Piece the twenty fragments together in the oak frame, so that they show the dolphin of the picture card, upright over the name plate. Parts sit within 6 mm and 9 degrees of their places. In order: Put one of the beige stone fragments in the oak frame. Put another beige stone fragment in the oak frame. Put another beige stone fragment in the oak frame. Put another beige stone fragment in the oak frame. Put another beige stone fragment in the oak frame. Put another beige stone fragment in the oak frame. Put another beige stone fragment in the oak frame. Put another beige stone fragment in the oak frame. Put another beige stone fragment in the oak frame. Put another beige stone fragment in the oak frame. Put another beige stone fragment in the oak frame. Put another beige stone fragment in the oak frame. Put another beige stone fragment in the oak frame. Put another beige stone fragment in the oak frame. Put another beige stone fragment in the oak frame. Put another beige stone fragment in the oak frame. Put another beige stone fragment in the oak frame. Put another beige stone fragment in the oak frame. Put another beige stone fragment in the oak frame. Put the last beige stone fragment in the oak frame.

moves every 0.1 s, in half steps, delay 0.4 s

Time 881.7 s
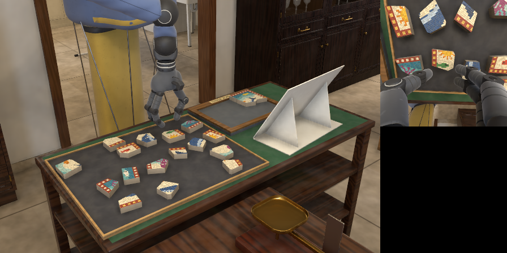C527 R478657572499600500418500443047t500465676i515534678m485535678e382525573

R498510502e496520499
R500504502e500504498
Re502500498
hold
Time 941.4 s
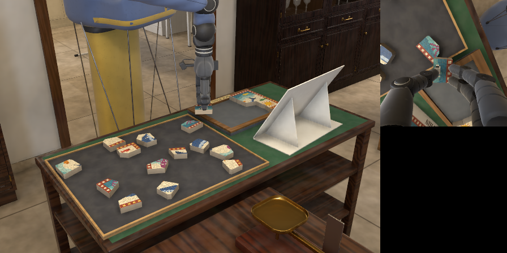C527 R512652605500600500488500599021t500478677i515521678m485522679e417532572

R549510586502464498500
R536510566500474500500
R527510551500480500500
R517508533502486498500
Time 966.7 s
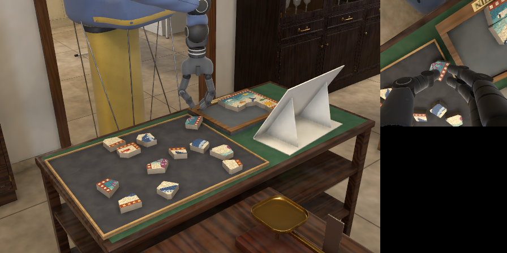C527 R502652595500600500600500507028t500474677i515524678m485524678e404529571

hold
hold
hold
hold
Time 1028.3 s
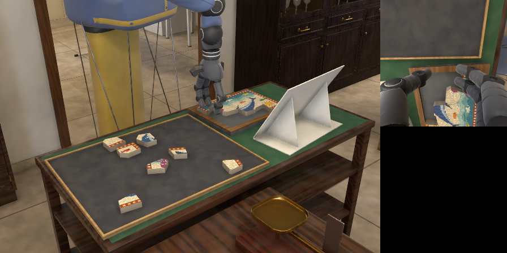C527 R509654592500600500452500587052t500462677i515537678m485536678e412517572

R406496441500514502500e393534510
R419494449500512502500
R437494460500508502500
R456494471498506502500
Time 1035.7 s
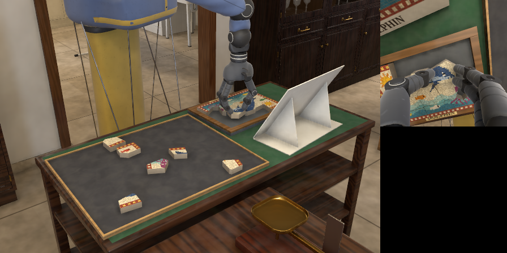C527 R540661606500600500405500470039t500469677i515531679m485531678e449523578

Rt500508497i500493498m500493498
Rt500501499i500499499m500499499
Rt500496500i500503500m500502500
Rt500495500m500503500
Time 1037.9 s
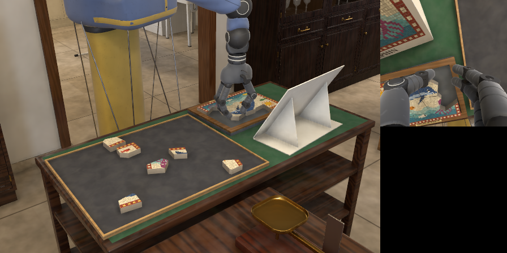C527 R535654578500600501406500467035t500470676i515528678m485528678e437519575

R481496386e500524498
R483494396498498500500e504532499
R485494411
R488492433
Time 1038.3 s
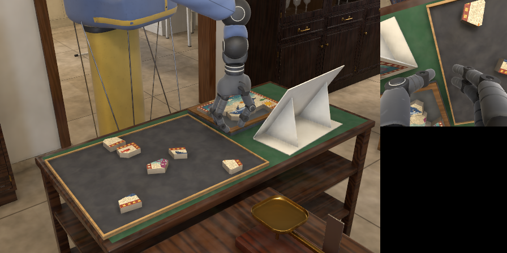C527 R530654553500600501406500466037t500469677i515529678m485530678e434519575

R491490452
R494492471
R498494484
R499496494
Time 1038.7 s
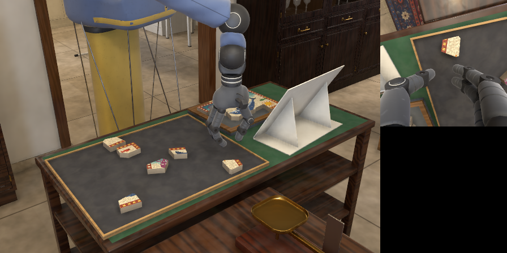C527 R526653532500600501406501465037t500469677i515529678m485530678e434522574

hold
hold
hold
R503504496t500502499i500499500m500499500
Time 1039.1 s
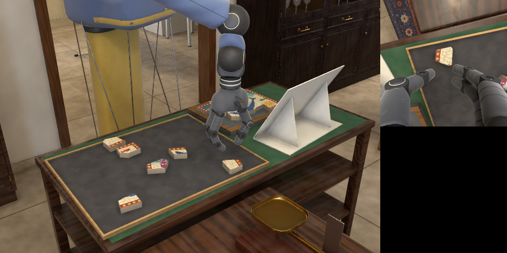C527 R525653527500600500406500465037t500469677i515529678m485530678e436523575

R506514489t500505498i500497499m500497499
R507520479500502500500t500502499i500499500m500499500
R510522475500504500500t500504499i500497499m500498499
R509522479t500498501i500501501m500500501
R506524485498502500500
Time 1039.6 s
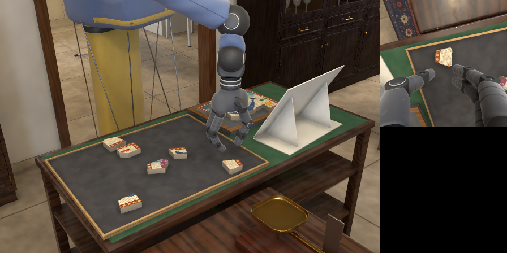C527 R526654526500600500406500465036t500470676i515529678m485529678e437524575

R501520494
R500516502
R497510504
R500504502
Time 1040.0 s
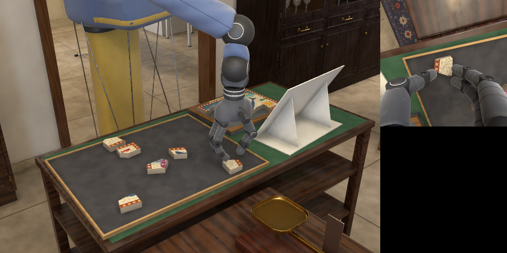C527 R528660521500600501406500467032t500473676i515527678m485528677e443529576

R500500502
hold
Rt500503501i500495500m500496500
Rt500504501i500494500m500495500
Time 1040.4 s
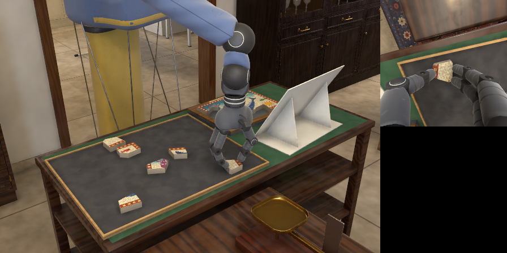C527 R528664520500600500405500468035t500471676i515528678m485528678e444531576

Rt500505500i500494500m500495500
Rt500506500i500494500m500494500
Rt500506500i500494500m500494500
Rt500502500i500494500m500494500
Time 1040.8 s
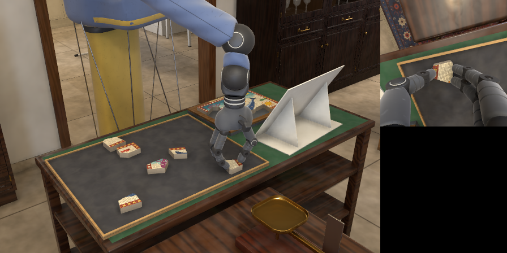C527 R528664520500600500405500468031t500472677i515525679m485527678e444531576

Rt500501499i500493499m500499499
Rt500507498i500495498m500495498
Rt500512496i500492497m500492497
Rt500516495i500489496m500489497
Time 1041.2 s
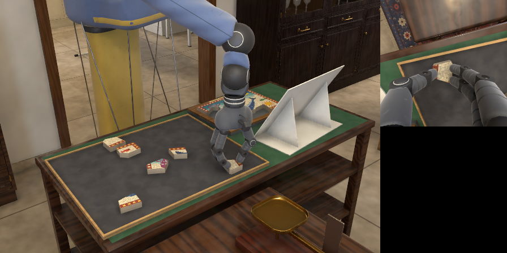C527 R528663520500600500405500468025t500474677i515521679m485523679e444531576

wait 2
R499486504
R499470508500502500500
R497454518500504500500
R495448534500508500500
R492454553500516500500
R490468575500522500500
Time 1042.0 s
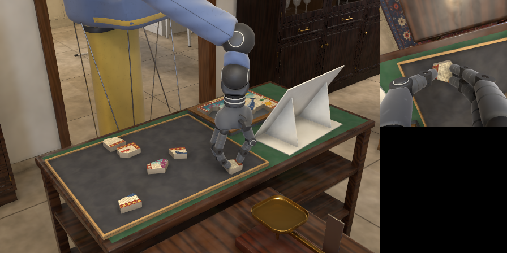C527 R528662520500600500405500468025t500475677i515522679m485524679e443529576

R493484596502528500500
R497492615502534500500
R503498624502538502500e484510496
R511498623502538500500e502508500
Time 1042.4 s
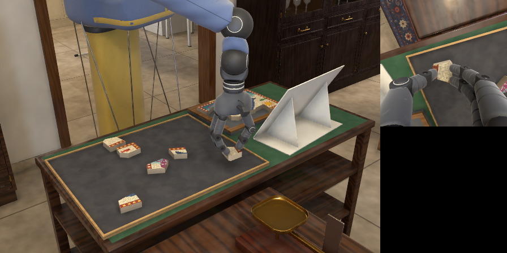C527 R527653529500600499403500477024t500476677i515522679m485523679e434524574

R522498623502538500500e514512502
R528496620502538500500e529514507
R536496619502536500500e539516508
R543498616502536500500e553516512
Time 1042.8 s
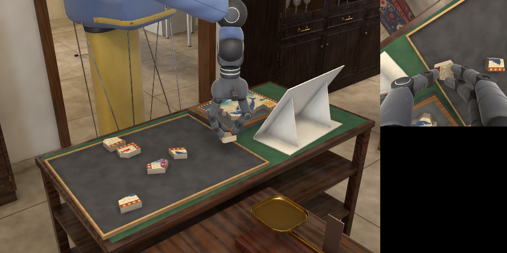C527 R528652553500600499400500502017t500479677i515525680m485513676e429524573

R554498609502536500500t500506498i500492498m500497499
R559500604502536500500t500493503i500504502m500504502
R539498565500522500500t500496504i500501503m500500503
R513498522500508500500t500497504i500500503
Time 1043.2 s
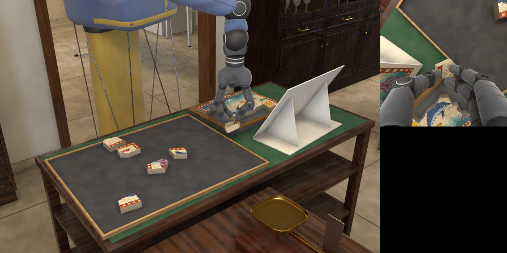C527 R535651578500600499405501530002t500489673i515513676m485513676e436526575

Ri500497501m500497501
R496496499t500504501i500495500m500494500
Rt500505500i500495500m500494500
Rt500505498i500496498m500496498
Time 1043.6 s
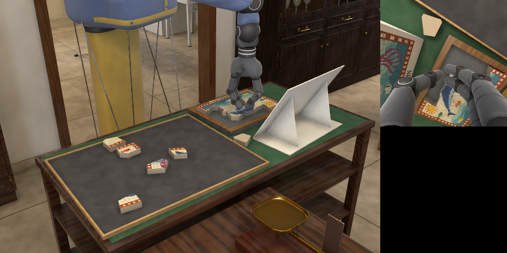C527 R545652594500600499413500549005t500486676i515513678m485514678e446529577

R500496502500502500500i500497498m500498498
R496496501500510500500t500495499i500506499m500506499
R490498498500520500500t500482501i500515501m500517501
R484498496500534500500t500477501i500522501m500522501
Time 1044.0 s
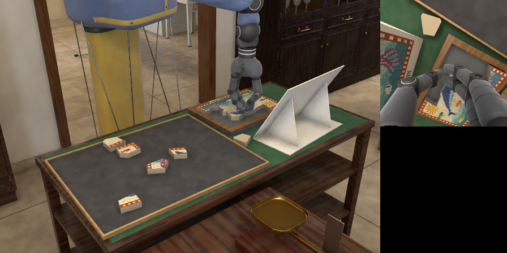C527 R545652594500600500413500549000t500490677i515508678m485508679e446529577

R479496491500546500500i500519501m500518501
R475498490498556500500e484480496
R472500488498564500500
R476496488500566500500
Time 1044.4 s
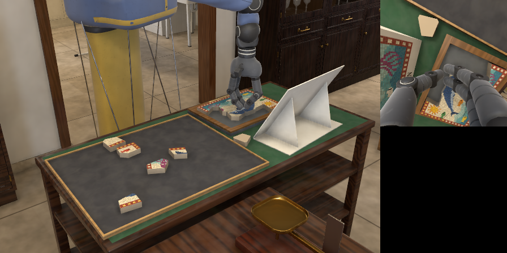C527 R544652594500600500419500558012t500481676i515515677m485517678e443530576

R472500488502566502500
R472498486500566500500
R472498484500566500500e471512492
R474498484500566500500
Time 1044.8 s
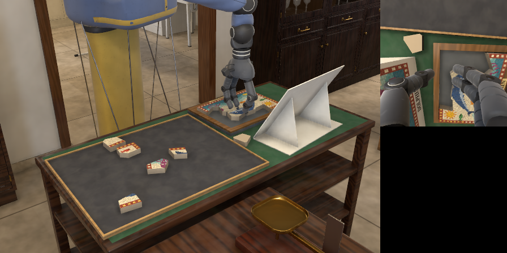C527 R539652591500600499452501588040t500468676i515530678m485531678e438529575

R474500484500568500500
R476502486500566502500
R476498482500566502500
R476500482498566500500e483488495
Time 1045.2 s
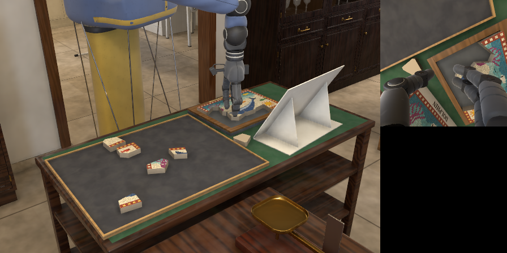C527 R533652587500600500500500600040t500468676i515531678m485531678e431531573

R479500481498566500500e486478496
R481496479500566500500e482496497
R482498475500566500500e481514495
R486500474500566500500e486514496
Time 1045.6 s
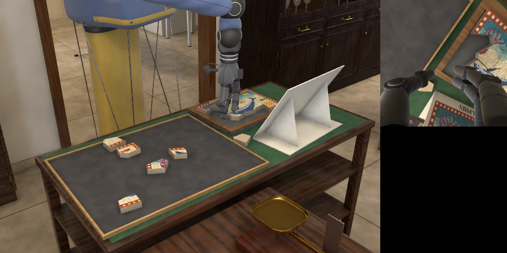C527 R527653583499600500549500587040t500468676i515531678m485531678e426532573

R490502472500568500500
R498498471498568500500
R504498474498566500500
R510500475500566500500
